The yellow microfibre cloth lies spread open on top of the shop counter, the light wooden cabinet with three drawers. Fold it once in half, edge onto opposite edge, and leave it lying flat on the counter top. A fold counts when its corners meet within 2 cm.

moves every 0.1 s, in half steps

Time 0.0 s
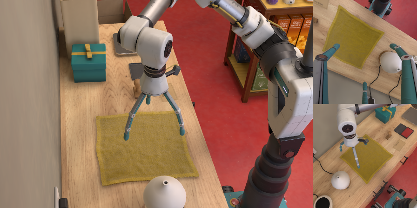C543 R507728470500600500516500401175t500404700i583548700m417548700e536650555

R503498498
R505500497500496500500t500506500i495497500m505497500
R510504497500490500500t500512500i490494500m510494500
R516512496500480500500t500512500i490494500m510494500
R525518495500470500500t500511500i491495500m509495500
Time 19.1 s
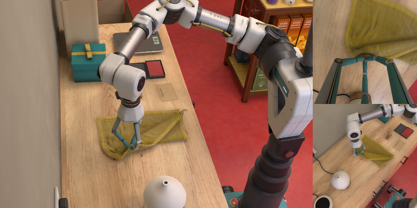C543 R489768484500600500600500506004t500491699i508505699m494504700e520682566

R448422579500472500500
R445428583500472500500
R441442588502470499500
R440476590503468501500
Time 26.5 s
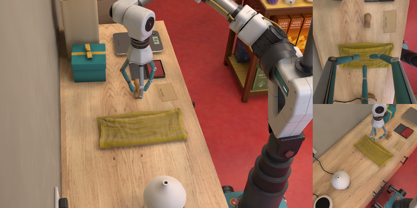C543 R495744524500600500593500464036t500476700i521512699m479512700e536673603

R441542489500514500500e477518476
R427554488501518502500e470524466
R414562486501520502500e465528458
R409568484501522502500e462534452
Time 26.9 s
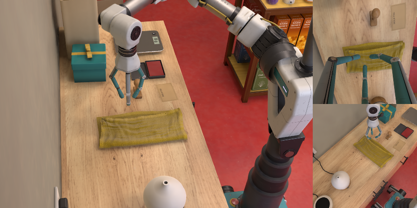C543 R484752522501600500590500456036t500476700i521512699m479512700e532676597

R407568485499522503500
R414564486499522503500
R424554487499518503500
R441542489501514502500
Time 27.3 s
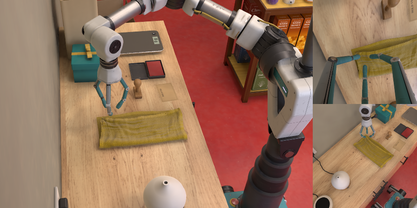C543 R471762520501600500584500446036t500476700i521512699m479512700e526682589

R457530492501510502500
R476518495
hold
hold
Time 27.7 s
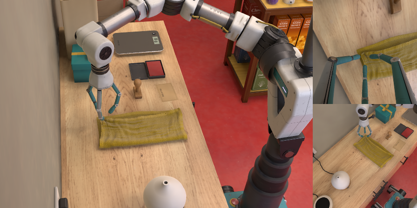C543 R463768519500600500581500442036t500476700i521512699m479512700e523685585

R502498499
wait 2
R502508499
R500520500500502500500
R501534502
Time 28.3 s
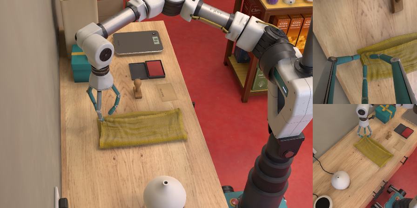C543 R463769519500600500581500441036t500476700i521512699m479512700e523685585

R499542503
R500544504
R500538504
R501524502
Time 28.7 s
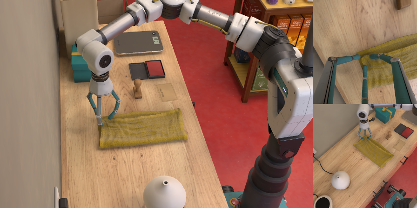C543 R463776520500600500581500441036t500476700i521512699m479512700e522689585

hold
hold
R502500499
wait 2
Rm500499500
Rt500503500i498499500m503498500
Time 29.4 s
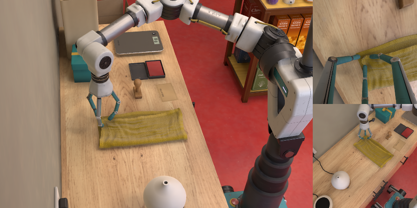C543 R462778520500600500581500441035t500476700i521512699m480512700e522690585

Rt500505500i496498500m504497500
Rt500505500m505497500
Rt500505500i496498500m505497500
Rt500505500i496497500m505497500
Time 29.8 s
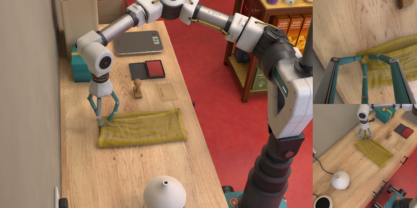C543 R462778520500600500581500441024t500483700i517510699m485509700e522690585

Rt500505500i496497500m505497500
Rt500505500i496497500m505497500
Rt500505500i495498500m505497500
Rt500505500i495498500m505497500
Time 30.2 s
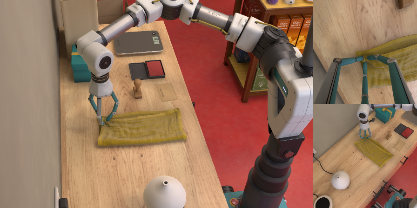C543 R462778520500600500581500441014t500488700i513507700m489507700e522690585

Rt500506500i495497500m506496500
Rt500507500i495497500m506495499
Rt500507499i494496499m503497498
Rt500503499i493496499
Rt500502498i493496499
Ri493496499m503497499
Rt500508498i493496497m506495498
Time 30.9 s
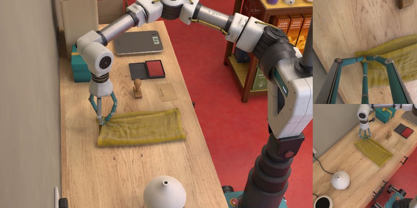C543 R462778520500600500581500441010t500489701i509505701m489507700e522690585

Rt500515495i484491492m515490493
Rt500522491i476486487m524485488
Rt500522490i474484486m526484487
Rt500521491
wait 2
R498486501
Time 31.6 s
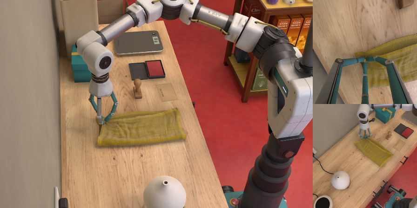C543 R462778520500600500581500441005t500493699i507506700m492506699e522690585

R494476506
R490466508
R490466508
R494474506
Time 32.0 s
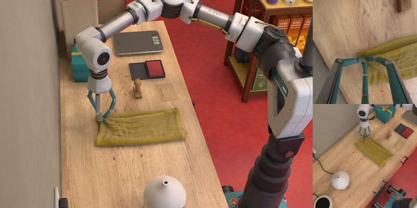C543 R461774522500600500581500441005t500493699i507506700m492506699e522688585

hold
hold
hold
hold
R503506498
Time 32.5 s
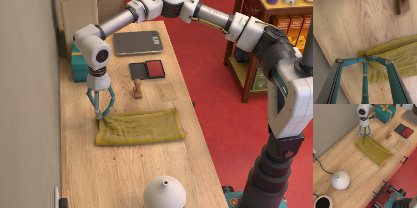C543 R460773522500600500581500441005t500493699i507506700m492506699e523688585

R503514498
R503522498
R502522499
hold
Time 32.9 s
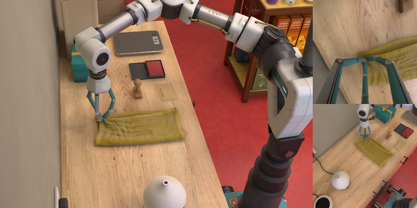C543 R460776522500600500581500441005t500493699i507506700m492506699e522689585

hold
hold
R503500498
hold
hold
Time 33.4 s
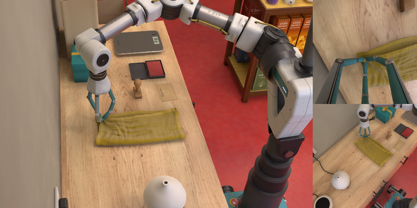C543 R460777522500600500581500441005t500493699i507506700m492506699e522690585

hold
Rt500520492i476484487m523485489
Rt500512495i484489492m515490493
Rt500496499i500498497m501498498
Rt500486500i511505499m490504500
Rt500485501i513506500m488506501
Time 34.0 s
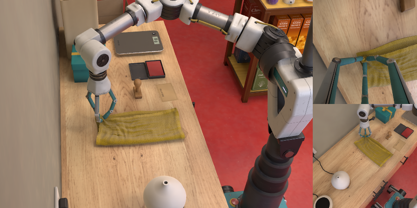C543 R460777522500600500581500441018t500484699i513508698m487508699e522690585

Rt500488501i512506501m489506501
Rt500496500i504502500m496502500
hold
Rt500501500i499500500m501500500
Rt500501500
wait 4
R502498499t500505500i497498500m504498500
R500498500
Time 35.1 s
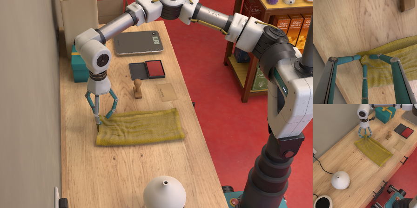C543 R460777522500600500581500441031t500479699i519511699m481511699e522690586

Rt500505500i497498500m504498500
Rt500505500i497498500m503498500
Rt500505500i497498500m503498500
Rt500505500i497498500m503498500
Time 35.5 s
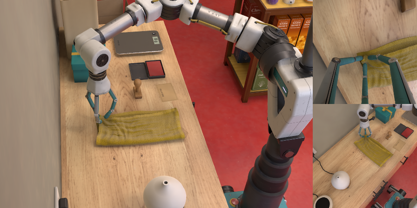C543 R460777522500600500581500441019t500486699i515508699m486508699e522690585

Rt500505500i497498500m503498500
Rt500505500i497498500m503498500
Rt500505500i497498500m504498500
R503498498t500505500i496498500m504497500
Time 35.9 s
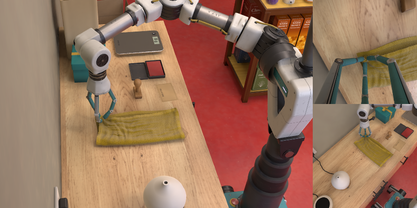C543 R460777522500600500581500441009t500492700i511506700m490507700e522690585

Rt500506500i496498500m504497500
Rt500506500i496497500m504496500
Rt500508499i495497500m505496500
Rt500503498i494496499m506495499
Ri493496499m507494498
Ri493495498m503497498
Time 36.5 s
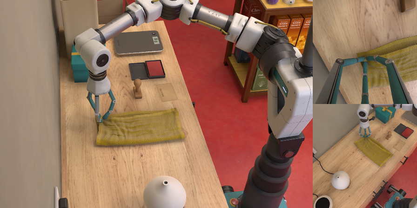C543 R460777522500600500581500441007t500492701i509505701m492506701e522690585

Ri492496499
Rt500503499i496498499
R500496500t500508497i491495496m510493496
R497490504t500513495i484491492m516489493
R494484506t500517493i479488489m521486490
